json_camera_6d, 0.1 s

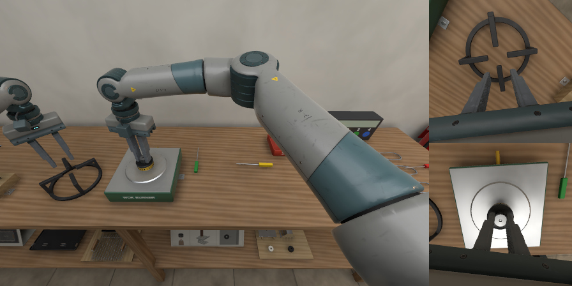R -249 51 616, -1 76 64, 98 13 -15, 23. L -549 60 633, 0 76 65, -71 45 -54, 42. Base. Head -15 40. Camera 545, 0 -76 -65
{"right": {"position": [-0.249, 0.051, 0.616], "rotation": [0.199, -0.631, 0.750, 0.980, 0.133, -0.148], "gripper": 0.023}, "left": {"position": [-0.549, 0.060, 0.633], "rotation": [0.703, 0.461, -0.542, -0.711, 0.453, -0.538], "gripper": 0.042}, "base": [0.000, 0.000, 0.000], "head": [-0.255, 0.702]}

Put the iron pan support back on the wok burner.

{"right": {"position": [-0.249, 0.051, 0.616], "rotation": [0.737, -0.435, 0.518, 0.676, 0.477, -0.562], "gripper": 0.019}, "left": {"position": [-0.549, 0.060, 0.633], "rotation": [0.703, 0.461, -0.542, -0.711, 0.452, -0.538], "gripper": 0.042}, "base": [0.000, 0.000, 0.000], "head": [-0.254, 0.701]}
